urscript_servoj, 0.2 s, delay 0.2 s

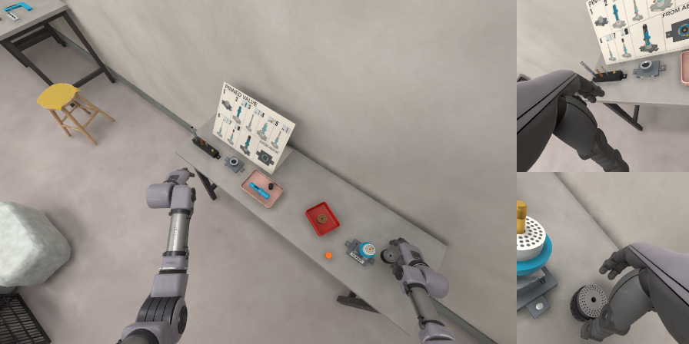R joints -10 29 57 37 -15 1, 310 -565 57, 0 0 -100, 94 -34 0, 80, tips 15 -1 124, 25 94 126, 5 94 125, -11 40 66, -27 38 59. L joints 15 -1 76 -1 -54 0, 571 262 217, 0 0 -100, -100 0 0, 96, tips 15 12 123, 26 -105 124, 5 -106 125, -16 -106 122, -40 -102 103. Torso joints 741. Base. Camera 223 -2 1034, 45 -2 -89, -4 -100 0
servoj([-0.1714, 0.5056, 0.9874, 0.6419, -0.2576, 0.0092]) # right
rq_move(43) # right
set_thumb([0.015, -0.001, 0.124]) # right
set_index([0.025, 0.094, 0.126]) # right
set_middle([0.005, 0.094, 0.125]) # right
set_ring([-0.011, 0.040, 0.066]) # right
set_little([-0.027, 0.038, 0.059]) # right
servoj([0.2582, -0.0193, 1.3248, -0.0221, -0.9371, 0.0060]) # left
rq_move(0) # left
set_thumb([0.015, 0.012, 0.123]) # left
set_index([0.026, -0.105, 0.124]) # left
set_middle([0.005, -0.106, 0.125]) # left
set_ring([-0.016, -0.106, 0.122]) # left
set_little([-0.040, -0.102, 0.103]) # left
set_torso([0.741])
set_base([0.000, 0.000, 0.0000])

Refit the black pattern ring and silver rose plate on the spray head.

servoj([-0.0314, 0.4849, 0.7593, 1.0156, -0.2132, -0.4354]) # right
rq_move(107) # right
set_thumb([0.015, 0.013, 0.124]) # right
set_index([0.023, 0.081, 0.126]) # right
set_middle([0.005, 0.081, 0.125]) # right
set_base([0.000, 0.000, -0.0002])
